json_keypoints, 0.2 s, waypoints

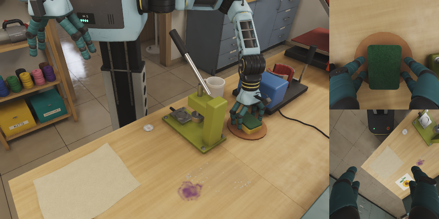R 473 52 388, 0 0 -100, 0 100 0, 112, tips 19 -66 131, 19 66 131, -19 66 131, -19 -66 131. L 252 585 32, 14 10 -99, 57 -82 0, 82, tips 19 50 131, 19 -49 131, -19 -49 131, -19 49 131. Camera 971 366 620, -78 -11 -62, -13 99 -1
{"right": {"points": [472.8, 52.5, 507.6, 472.5, -13.7, 387.8, 472.5, 118.0, 387.5], "thumb": [18.6, -65.8, 131.2], "index": [18.6, 65.7, 131.2], "middle": [-18.6, 65.7, 131.2], "ring": [-18.6, -65.7, 131.2]}, "left": {"points": [235.0, 574.0, 150.3, 280.9, 543.3, 32.1, 222.7, 627.6, 31.9], "thumb": [18.6, 50.1, 131.2], "index": [18.6, -48.5, 131.3], "middle": [-18.6, -48.8, 131.4], "ring": [-18.6, 48.8, 131.2]}}

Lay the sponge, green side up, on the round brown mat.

{"right": {"points": [472.1, 52.7, 508.0, 472.0, -13.3, 388.1, 472.1, 118.4, 387.9]}, "left": {"points": [234.9, 573.3, 151.2, 281.7, 541.3, 33.1, 222.1, 627.8, 32.7], "thumb": [18.6, 50.1, 130.8], "index": [18.6, -50.9, 130.8], "middle": [-18.6, -49.9, 130.8], "ring": [-18.6, 49.8, 131.2]}}
